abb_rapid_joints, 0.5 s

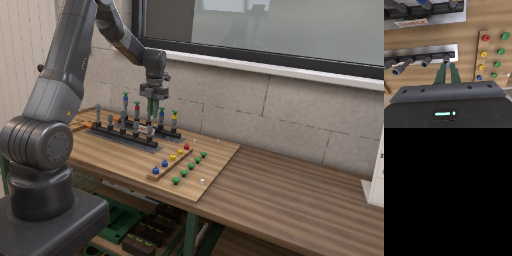R joints -7 36 80 0 64 8, 581 -3 165, 0 0 -100, -1 -100 0, 12. Torso joints 478. Base. Camera -348 -562 508, 87 36 -34, 41 -91 10
MoveAbsJ [-6.9,36.4,79.9,-0.2,63.8,7.5], vmax, fine, tool0;
g_MoveTo 11.8;
Set_torso [477.5];
Set_base [0.0,0.0,0.0];

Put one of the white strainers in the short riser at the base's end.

MoveAbsJ [-7.7,35.9,81.5,0.0,62.7,8.2], vmax, fine, tool0;
g_MoveTo 8.7;
